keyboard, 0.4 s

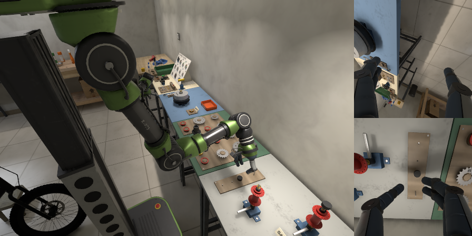R 264 672 537, 0 100 0, -41 0 91, 36, tips 0 -27 145, 12 26 147, -12 26 147. L -279 665 1269, 14 88 46, -87 33 -37, 126, tips 0 75 145, 12 -74 147, -12 -74 147. Camera 1620, -5 56 83, 100 8 0

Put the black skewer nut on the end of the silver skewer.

R> a1 f55 w11 q1 x1
